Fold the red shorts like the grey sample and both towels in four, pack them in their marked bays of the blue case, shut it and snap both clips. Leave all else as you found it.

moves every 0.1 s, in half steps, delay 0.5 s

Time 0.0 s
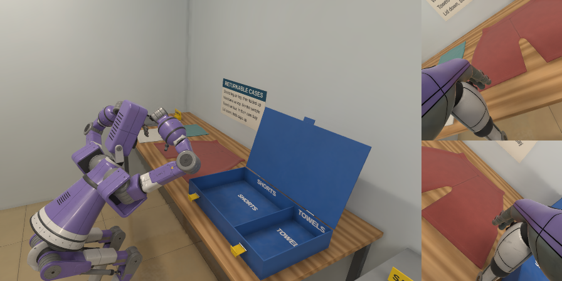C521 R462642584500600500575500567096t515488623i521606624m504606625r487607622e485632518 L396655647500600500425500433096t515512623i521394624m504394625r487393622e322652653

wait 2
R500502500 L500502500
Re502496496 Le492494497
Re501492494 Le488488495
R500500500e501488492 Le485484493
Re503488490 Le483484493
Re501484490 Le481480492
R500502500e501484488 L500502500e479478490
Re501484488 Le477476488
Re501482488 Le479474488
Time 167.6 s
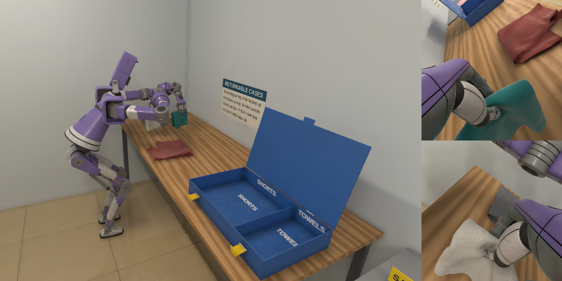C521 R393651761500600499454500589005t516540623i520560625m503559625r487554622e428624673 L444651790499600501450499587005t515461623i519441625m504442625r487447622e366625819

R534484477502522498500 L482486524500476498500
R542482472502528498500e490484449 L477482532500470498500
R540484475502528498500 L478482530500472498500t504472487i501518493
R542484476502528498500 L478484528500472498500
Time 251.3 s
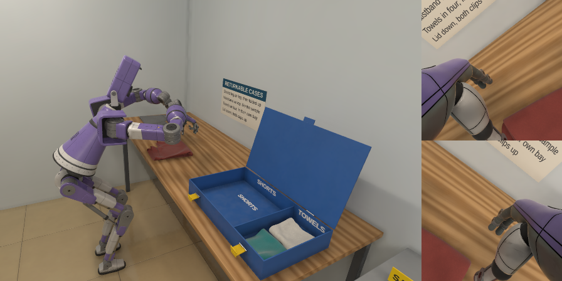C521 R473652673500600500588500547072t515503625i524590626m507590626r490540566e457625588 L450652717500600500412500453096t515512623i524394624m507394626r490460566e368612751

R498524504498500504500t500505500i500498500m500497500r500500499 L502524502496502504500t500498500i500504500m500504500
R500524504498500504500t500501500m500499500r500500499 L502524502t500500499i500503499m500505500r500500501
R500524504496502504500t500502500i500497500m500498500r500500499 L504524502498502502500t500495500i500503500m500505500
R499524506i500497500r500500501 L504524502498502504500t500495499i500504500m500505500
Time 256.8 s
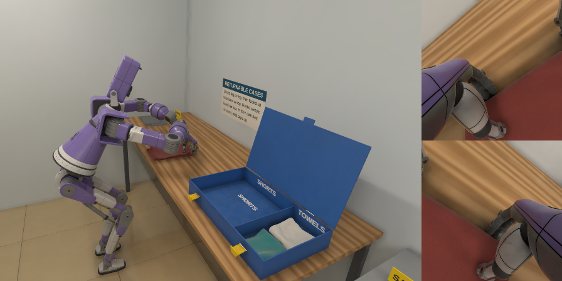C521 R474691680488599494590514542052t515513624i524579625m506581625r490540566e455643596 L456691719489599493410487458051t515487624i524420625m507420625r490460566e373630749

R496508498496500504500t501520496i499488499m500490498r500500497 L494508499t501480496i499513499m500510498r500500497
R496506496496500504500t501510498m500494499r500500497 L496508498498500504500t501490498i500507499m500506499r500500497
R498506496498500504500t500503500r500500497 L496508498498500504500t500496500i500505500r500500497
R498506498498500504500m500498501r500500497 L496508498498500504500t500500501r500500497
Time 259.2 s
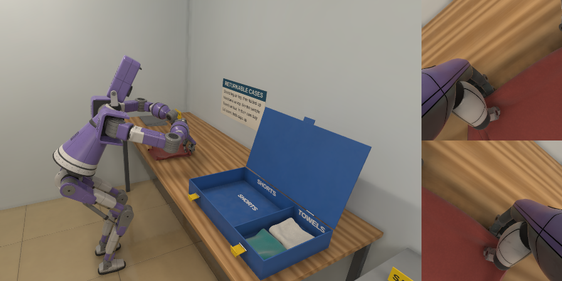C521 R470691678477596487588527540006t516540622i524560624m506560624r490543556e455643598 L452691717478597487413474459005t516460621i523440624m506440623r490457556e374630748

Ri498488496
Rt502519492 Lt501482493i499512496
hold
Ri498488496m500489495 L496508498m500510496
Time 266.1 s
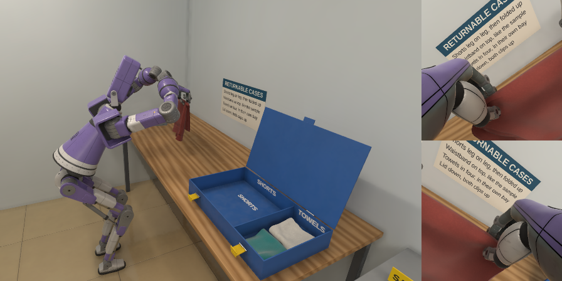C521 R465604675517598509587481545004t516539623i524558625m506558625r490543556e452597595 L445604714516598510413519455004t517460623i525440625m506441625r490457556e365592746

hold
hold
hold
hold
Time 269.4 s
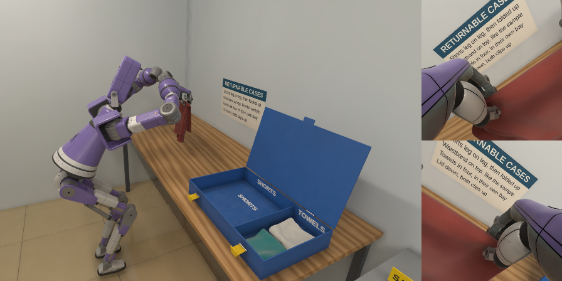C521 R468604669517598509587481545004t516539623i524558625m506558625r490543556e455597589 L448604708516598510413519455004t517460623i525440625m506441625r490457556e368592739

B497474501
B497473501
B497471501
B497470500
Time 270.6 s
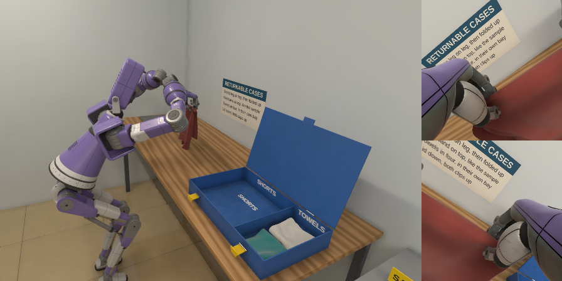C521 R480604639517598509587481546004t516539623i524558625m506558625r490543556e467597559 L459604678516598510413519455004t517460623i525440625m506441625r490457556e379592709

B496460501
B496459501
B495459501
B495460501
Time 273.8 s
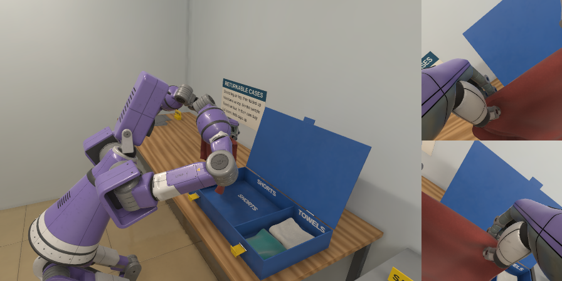C521 R529604521517598510586481547004t516539623i524558625m506558625r490543556e518597441 L508604559516598510414519453004t517460623i525440625m506441625r490457556e427592589

B498481500
B498482500
B498484500
B498486501
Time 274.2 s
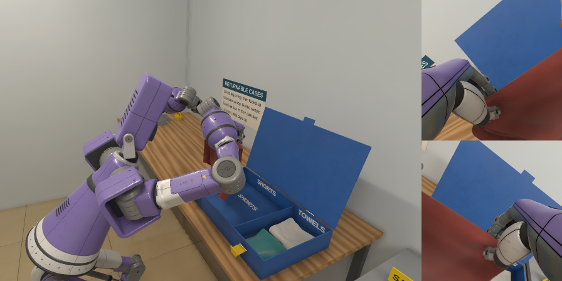C521 R533604511517598510586481548004t516539623i524558625m506558625r490543556e523597431 L512604549516598511414519453004t517460623i525440625m506441625r490457556e431592579

B499488500
B499490500
B499492500
B499493501
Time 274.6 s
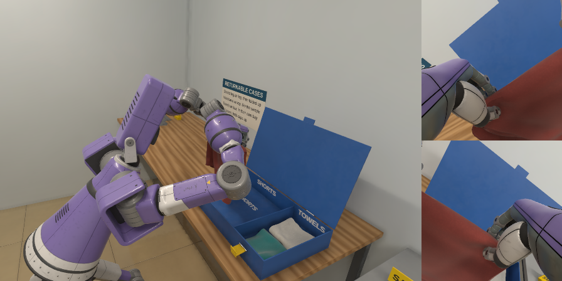C521 R537604504517598510586481548004t516539623i524558625m506558625r490543556e526597423 L515604542516598511414519453004t517460623i525440625m506441625r490457556e434592571

B500495500
hold
hold
hold
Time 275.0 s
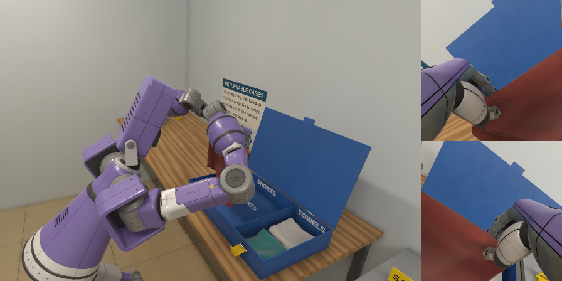C521 R539604499517598510586481548004t516539623i524558625m506558625r490543556e528597418 L517604537516598511414519452004t517460623i525440625m506441625r490457556e437592566

hold
hold
hold
hold
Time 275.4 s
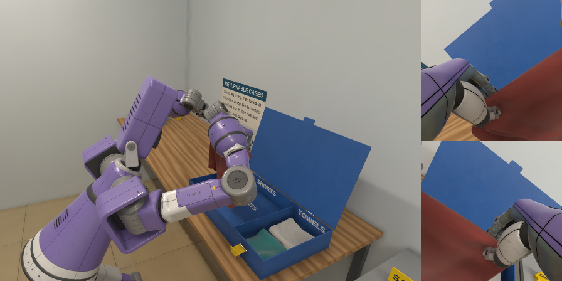C521 R540604497517598510586480548004t516539623i524558625m506558625r490543556e529597416 L518604535516598511414519452004t517460623i525440625m506441625r490457556e437592564

hold
hold
hold
hold
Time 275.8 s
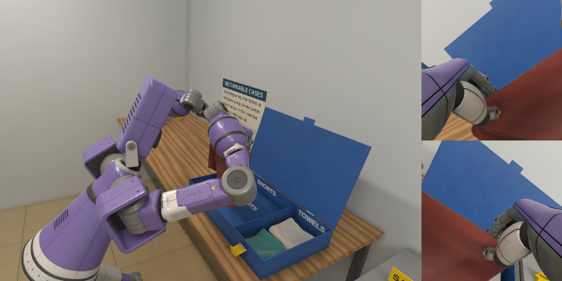C521 R539604497517598510586481548004t516539623i524558625m506558625r490543556e529597416 L518604535516598511414519452004t517460623i525440625m506441625r490457556e437592564

hold
hold
hold
hold
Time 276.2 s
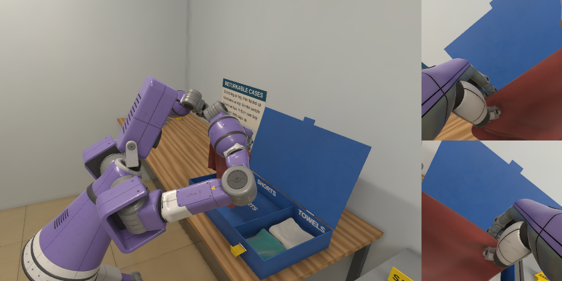C521 R539604497517598510586481548004t516539623i524558625m506558625r490543556e529597416 L518604535516598511414519452004t517460623i525440625m506441625r490457556e437592564

hold
hold
hold
hold
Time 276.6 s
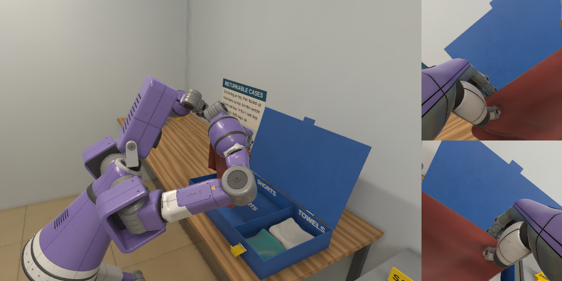C521 R539604497517598510586481548004t516539623i524558625m506558625r490543556e529597416 L518604535516598511414519452004t517460623i525440625m506441625r490457556e437592564

hold
hold
hold
hold
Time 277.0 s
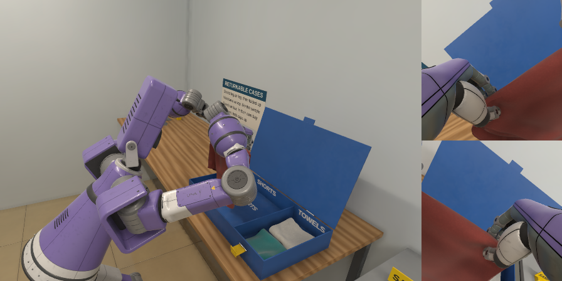C521 R539604497517598510586481548004t516539623i524558625m506558625r490543556e529597416 L518604535516598511414519452004t517460623i525440625m506441625r490457556e437592564

hold
hold
hold
hold
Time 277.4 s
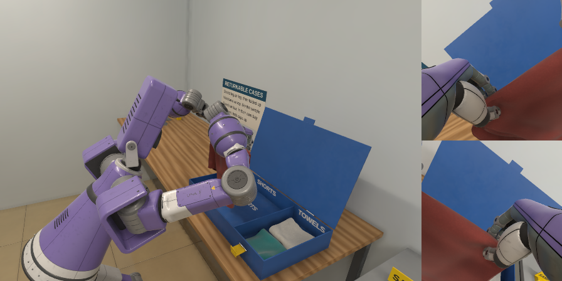C521 R539604497517598510586481548004t516539623i524558625m506558625r490543556e529597416 L518604535516598511414519452004t517460623i525440625m506441625r490457556e437592564

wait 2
R498514502498500502500 L496514502498500502500
R495530506496500504500 L495530506496500504500
R493536507497500506500 L495536506496498504500
R492536505497498506500 L492536505496498504500
R494534500497498506500 L490534501495500506500
R494532499497500506500 L490532499495500506500
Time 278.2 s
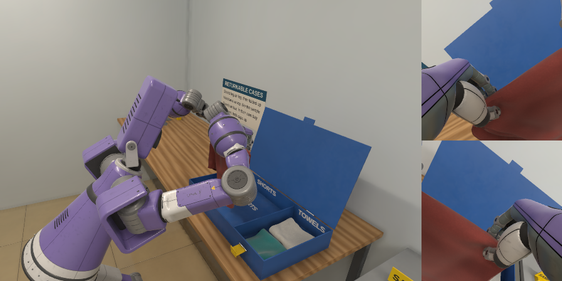C521 R539604497517598510586481548004t516539623i524558625m506558625r490543556e529597416 L518604535516598511414519452004t517460623i525440625m506441625r490457556e437592564

R490530497497500506500e501502488 L488530495496500504500
R483530493e497490484 L483530493498500504500
R479528488498500504500e498494480 L479530490498500504500
R479528486497500506500 L479528488497500506500
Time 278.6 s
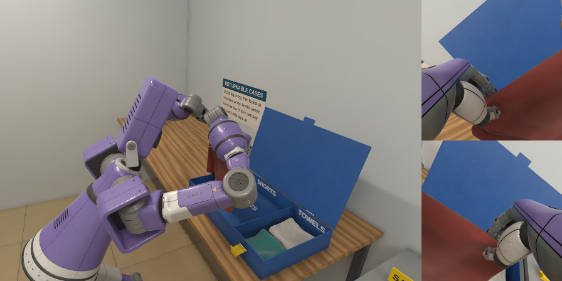C521 R538611498513599507586485549004t516539623i524558625m506558625r490543556e530600417 L517611536513599508414515451004t517460623i525440625m506441625r490457556e436595566

R483528489497500506500 L483528489497500506500
R490528495496500504500 L489528493496500504500
R498528500498500504500 L498530500496500504500
R506528503498500504500 L508528505499500506500
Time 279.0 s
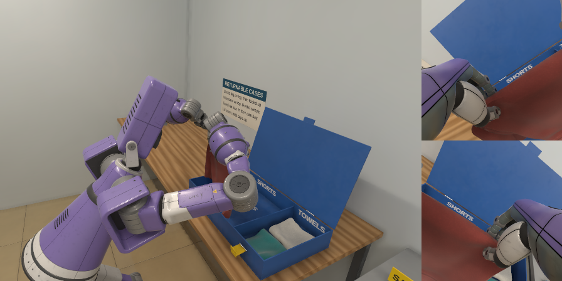C521 R536618497509599505586489549004t516539623i524558625m506558625r490543556e530601416 L514618535509599505413511451004t517460623i525440625m506441625r490457556e435599568

R517530509497500506500 L517530509499500506500e508508499
R521530510497500506500 L521530510496500504500e508510499
R521530512496500504500 L519530512496500504500e504510502
R519530510498500504500 L519530512498500504500e510512499
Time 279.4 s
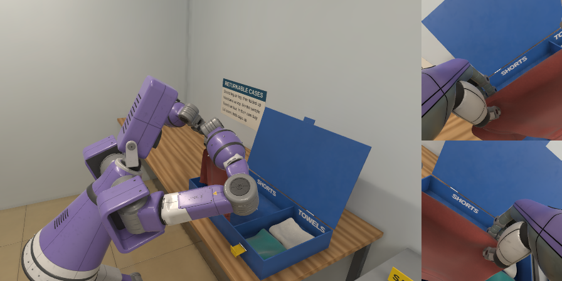C521 R532624495506600503587494549004t516539623i524558625m506558625r490543556e531603414 L510624533506600503413507451004t517460623i525440625m506441625r490457556e434601569

R517530511498500504500 L517530511498500504500
R517532509 L517530509
R515530509498500502500 L515530509498500502500
R515530507498500502500 L515532509498500502500
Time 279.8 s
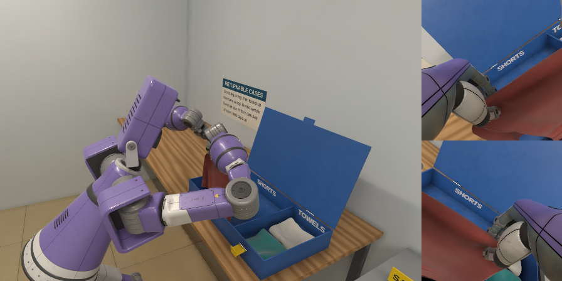C521 R535630497502600501587498549004t516539623i524558625m506558625r490543556e532607415 L513630534502600501413502451004t517460623i525441625m506441625r490457556e435604570

R515532509498500502500 L515532509498500502500
R515530509498500504500 L515530507498500502500
R517530509 L517530509498500502500
R519528510500500502500 L519528510498500502500
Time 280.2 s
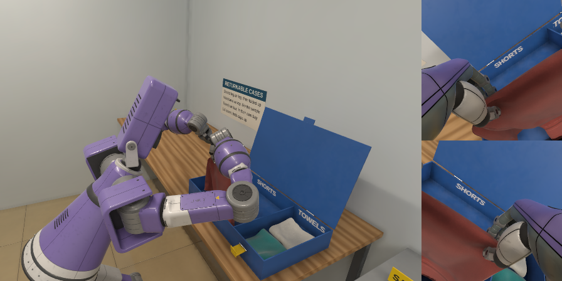C521 R538637499499600499587501550004t516539623i524558625m506558625r490543556e533610416 L517637537499600500413499451004t517460623i525441625m506441625r490457556e437607570

R519528510500500502500 L519526512
R521526512498500502500 L521526512498500502500
R523524512 L523526512
R523522512 L521522512500500502500
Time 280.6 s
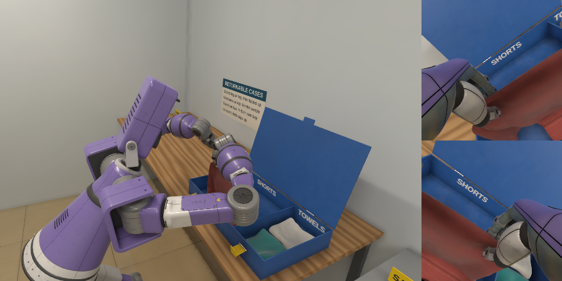C521 R542644501496600498587504549004t516539623i524558625m506558625r490543556e533614417 L520644538497600498413496451004t517460623i525441625m506442625r490457556e439610570

R515514507500500502500 L513514509
R504504504
L500498500
hold
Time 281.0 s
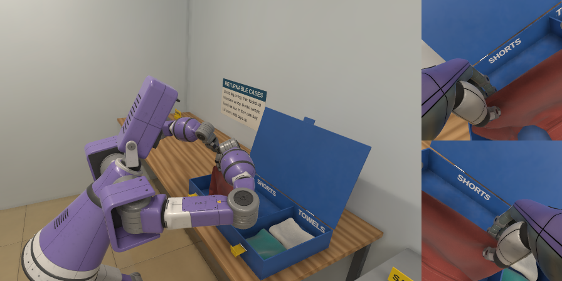C521 R546650503495600497587506549004t516539623i524558625m506558625r490543556e533617418 L524650541495600497413494451004t517460623i525441625m506442625r490457556e441613569

hold
hold
hold
hold
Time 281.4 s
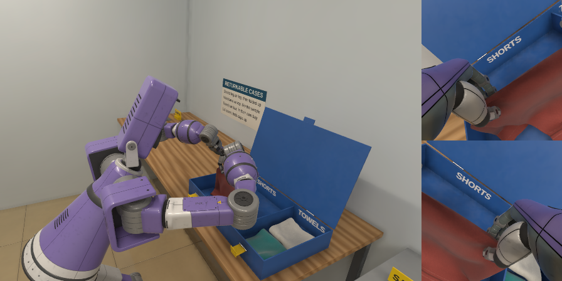C521 R549653505493600497587507549004t516539623i524558625m506558625r490543556e534619420 L527653543494600497413493451004t517460623i525441625m506442625r490457556e443615569

hold
L500500500
R500500500
R510510505 L510510505
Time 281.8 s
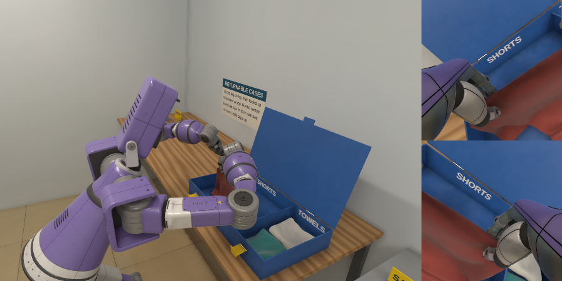C521 R549653505494600497587507549004t516539623i524558625m506558625r490543556e534619420 L527653542494600497413493451004t517460623i525441625m506442625r490457556e443615569

R521522510 L523522512498500502500e510502495
R529530516498500502500 L529530516
R529530516 L530530518498498502500
R527530516 L528530518
R529528516500500500500 L529528516498500502500
R529528516498502502500 L529528516
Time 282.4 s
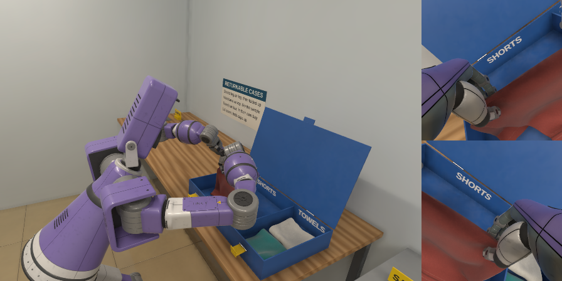C521 R550654505494600496587507549004t516539623i524558625m506558625r490543556e534619420 L528654543494600497413493451004t517460623i525441625m506442625r490457556e443615569

R530528518 L530530518
R530528518 L530528518500500500500
R530526518 L530526518
R531526515 L529526516
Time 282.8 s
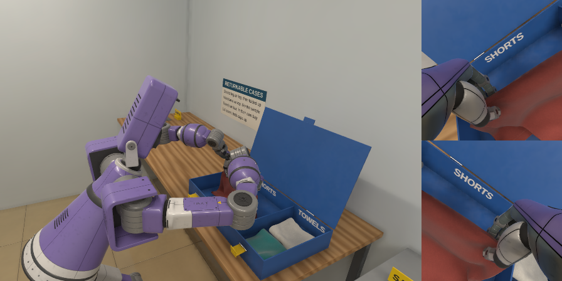C521 R556661509492600495586509549004t516539623i524558625m506558625r490543556e533622423 L535661547492600495414491450004t516460623i525441625m506442625r490457556e447617567

R530528518500500500500 L530526518500500500500
R532528517 L532528517
R530526518500500500500 L532528517
R531526515 L530526518500498500500
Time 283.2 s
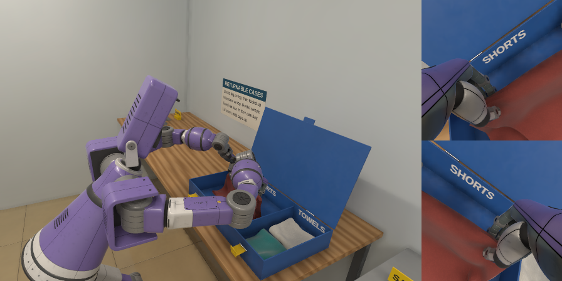C521 R562667512491599494587510549004t516539623i524558625m506558625r490543556e533625428 L541667550491599494414489451004t516460623i524441625m506442625r490457556e451620564

R529528516500500500500 L529526516
R529528516 L529528516500500500500
R529528516500500500500 L530528518
R528528518 L528530518500500500500
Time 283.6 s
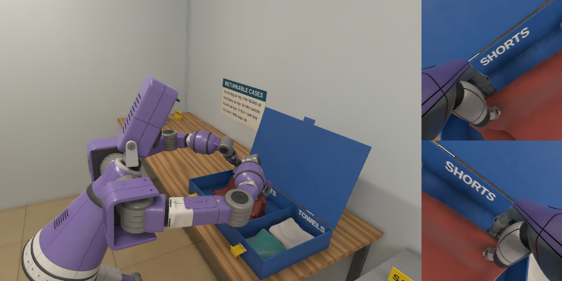C521 R569672516491599494587511549004t516539623i524558625m506558625r490543556e532628433 L547672554490599494414489451004t516460623i525441625m506442625r490457556e456624561

R527530516 L527530516
R527530516 L527530514
R527530516 L527530514
R517520511 L517520511
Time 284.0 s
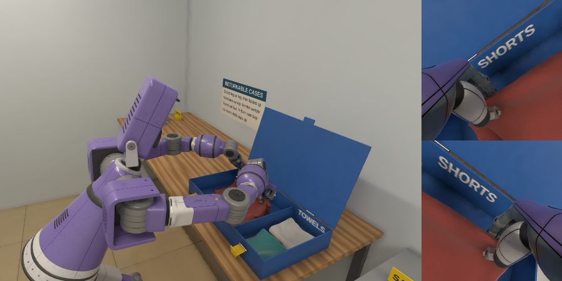C521 R575678519490599494587512549004t516539623i524558625m506558625r490543556e530630440 L554678558490599494414488451004t516460623i525441625m506442625r490457556e462627556

hold
hold
hold
hold
